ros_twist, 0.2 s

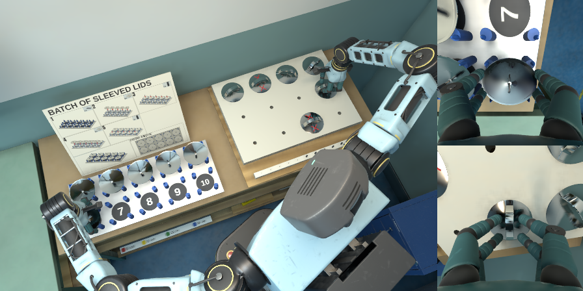R 348 -547 883, 0 0 -100, 84 -54 0, 25, tips 18 -20 131, 19 21 131, -19 21 131, -19 -21 131. L 532 452 876, -1 -1 -100, -93 37 0, 77, tips 19 45 131, 19 -48 131, -19 -48 131, -19 45 131. Base. Camera 102 237 2057, 27 -24 -93, -66 -75 0

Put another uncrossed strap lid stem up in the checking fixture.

right_twist: {linear: {x: 0.001, y: -0.001, z: -0.007}, angular: {x: 0.00, y: 0.00, z: 0.00}}
right_gripper: {position: 0.025}
right_thumb: {thumb_x: 0.000, thumb_y: 0.000, thumb_z: 0.000}
right_index: {index_x: 0.000, index_y: 0.000, index_z: 0.000}
right_middle: {middle_x: 0.000, middle_y: 0.000, middle_z: 0.000}
right_ring: {ring_x: 0.000, ring_y: 0.000, ring_z: 0.000}
left_twist: {linear: {x: -0.001, y: 0.000, z: -0.003}, angular: {x: 0.00, y: 0.00, z: 0.00}}
left_gripper: {position: 0.062}
left_thumb: {thumb_x: 0.000, thumb_y: 0.000, thumb_z: 0.000}
left_index: {index_x: 0.000, index_y: 0.000, index_z: 0.000}
left_middle: {middle_x: 0.000, middle_y: 0.000, middle_z: 0.000}
left_ring: {ring_x: 0.000, ring_y: 0.000, ring_z: 0.000}
cmd_vel: {linear: {x: 0.000, y: 0.000}, angular: {z: 0.00}}
